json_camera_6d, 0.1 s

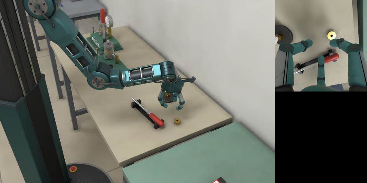R 162 56 1264, 10 78 62, -37 61 -70, 49, tips 0 -33 153, 29 17 152, -28 16 152. Base. Camera 896, 0 -80 -60
{"arm": {"position": [0.162, 0.056, 1.264], "rotation": [0.922, 0.163, -0.351, -0.375, 0.605, -0.703], "gripper": 0.049, "thumb": [0.000, -0.033, 0.153], "index": [0.029, 0.017, 0.152], "middle": [-0.028, 0.016, 0.152]}, "base": [0.000, 0.000, 0.000]}

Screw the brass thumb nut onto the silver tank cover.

{"arm": {"position": [0.181, 0.097, 1.259], "rotation": [0.901, 0.252, -0.353, -0.433, 0.551, -0.713], "gripper": 0.049, "thumb": [0.000, -0.033, 0.153], "index": [0.028, 0.017, 0.152], "middle": [-0.028, 0.016, 0.152]}, "base": [0.000, 0.000, 0.000]}
